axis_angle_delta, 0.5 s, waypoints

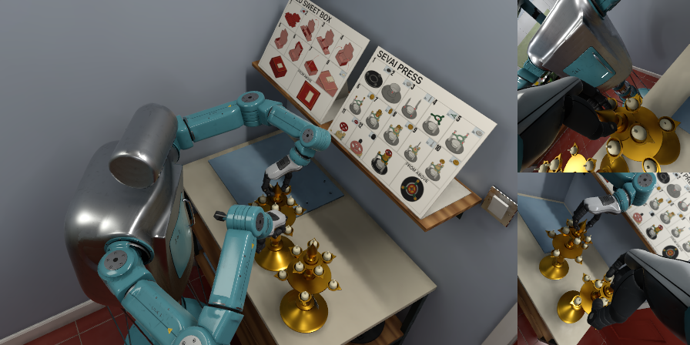R 408 -108 410, 0 0 -100, 62 78 0, 30, tips 15 15 107, 16 78 107, 6 43 74. L 423 133 347, 0 0 -100, 94 35 0, 23, tips 15 -27 124, 24 -65 125, 6 -65 126. Base. Camera 415 -789 1347, -4 71 -71, 100 5 -1

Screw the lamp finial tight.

right position: 0.0 0.0 0.0; gripper: 3.1; thumb: 0.0 0.0 0.0; index: 0.0 0.0 0.0; middle: 0.0 0.0 0.0
left position: 0.0 -0.1 0.0; rotation: 0.00 0.00 1.00 41.1; gripper: 2.8; thumb: 0.0 0.3 0.0; index: 0.0 -0.3 0.0; middle: 0.0 -0.3 0.0
base: 0.0 0.1 0.0
